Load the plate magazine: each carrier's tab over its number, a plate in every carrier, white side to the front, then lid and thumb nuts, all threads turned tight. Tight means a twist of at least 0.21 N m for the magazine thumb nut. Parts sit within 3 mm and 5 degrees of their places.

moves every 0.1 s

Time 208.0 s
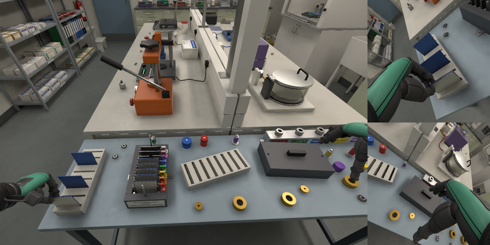C541 R602593322500600500496500600096t515488623i521606624m504606625r487607622l472604602e623514221 L394636316500600500504500400000t515462625i524447626m507446625r490460566l479461559e423604216 E498541

L500493500t501493497i499504498m499503498r500500499
L500481500t502485494i498507497m499505497r500500497l500500498
L500467500t503480491i497510496m499507495
L500455500r500500497l501500497
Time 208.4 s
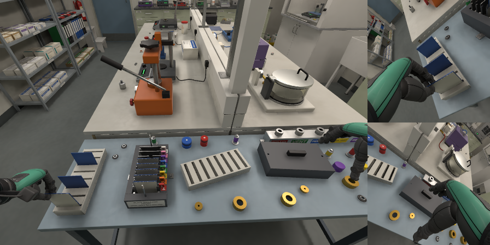C541 R602593322500600500496500600096t515488623i521606624m504606625r487607622l472604602e623514221 L394629316500600500504500400000t515459624i523447625m506447625r490460564l479461558e421603217 E498541

L500446500i498511496m499508496r500500497e485498516
L500438500500499500500t502482493r500500497l501499498e481496523
L510444506r500500497l500499498e482496527
L528460517500499501500e489497529
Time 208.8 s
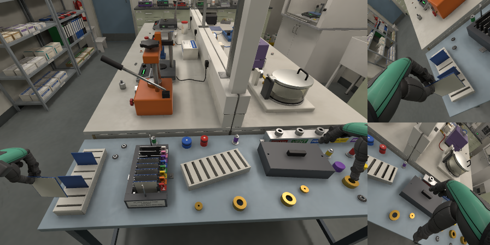C541 R602593322500600500496500600096t515488623i521606624m504606625r487607622l472604602e623514221 L396606317500600501505501400000t515459624i524449625m506447625r490460561l479460555e414602226 E498541

L544479527501499502500i497509496r500499497l500500498e498500529
L554492533e506502529
L558498536501499501500r500499497l500499498e511503531
L558499536502499502500e515501533
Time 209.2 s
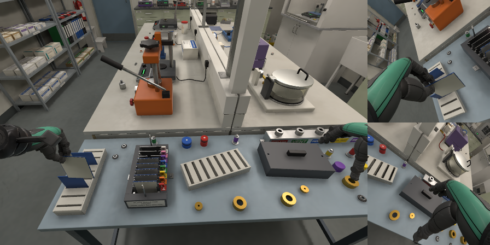C541 R602593322500600500496500600096t515488623i521606624m504606625r487607622l472604602e623514221 L417600330497600501507502400000t514459624i524448625m506447625r490459558l479460553e416602238 E498541

L558500536
L558501536502500501500r500499499l500499499
L558500536503499502500
L558500536e522493537
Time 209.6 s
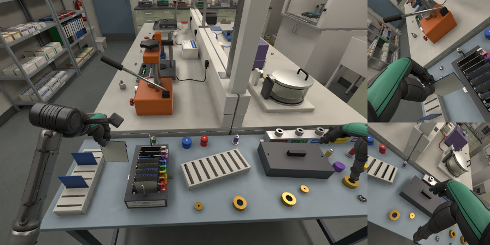C541 R602593322500600500496500600096t515488623i521606624m504606625r487607622l472604602e623514221 L441600345494600504508504400000t514459624i524448625m506447625r490458556l478458551e424602253 E498541

L554505534502499501500r499499499e515491533
L546513529502499501500e507490525
L531522520e500494513
L514528509501500500500e497500499
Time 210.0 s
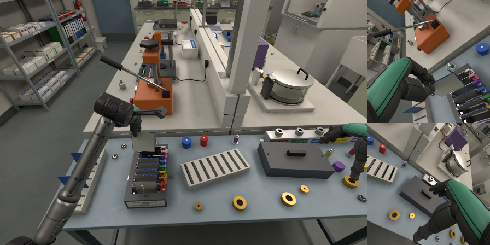C541 R602593322500600500496500600096t515488623i521606624m504606625r487607622l472604602e622514221 L460605357491599506509507401000t514459624i524448625m506447625r490457556l478458551e428598265 E498541

L503525502
L499513499
hold
hold
